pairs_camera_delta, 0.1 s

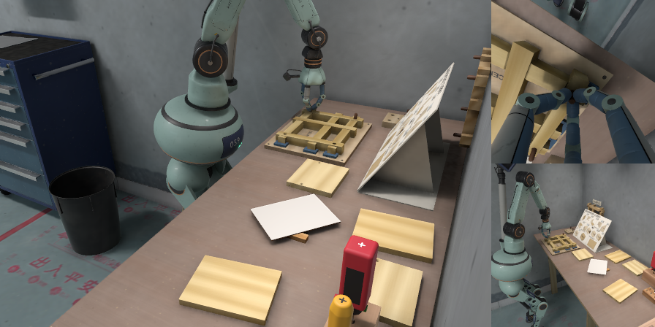R 236 -208 1521, 2 87 49, 48 -43 76, 4, tips 0 -11 145, 8 4 145, -9 5 145. Base. Camera 620, -2 -87 -48

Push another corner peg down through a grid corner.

position x=-1 y=+3 z=+2 rotation rx=+0.0 ry=-0.2 rz=+0.3 grip=-4 thumb thumb_x=+0 thumb_y=+6 thumb_z=-3 index index_x=-8 index_y=-4 index_z=-4 middle middle_x=+8 middle_y=-4 middle_z=-4 | base forward=+0 left=+0 turn_left=+0.0
